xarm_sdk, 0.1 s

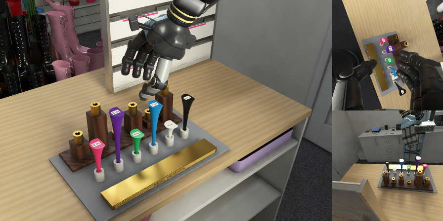R 689 15 318, 27 36 -89, 95 -24 19, 55, tips 0 -41 176, 30 37 178, 0 37 178, -30 37 178. Camera 34 353 736, 70 -44 -57, -51 -86 3
arm.set_servo_cartesian([689.0, 15.5, 317.6, 167.7, -24.0, 81.2])
arm.set_gripper_position(307)
arm.move_thumb(0.0, -41.1, 175.6)
arm.move_index(30.3, 37.2, 177.8)
arm.move_middle(0.0, 37.2, 177.8)
arm.move_ring(-30.3, 37.5, 177.8)

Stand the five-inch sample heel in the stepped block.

arm.set_servo_cartesian([697.2, 33.0, 309.1, 166.7, -16.7, 84.5])
arm.set_gripper_position(320)
arm.move_thumb(0.0, -41.4, 176.2)
arm.move_index(30.3, 39.3, 178.6)
arm.move_middle(0.0, 39.3, 178.6)
arm.move_ring(-30.3, 39.5, 178.6)
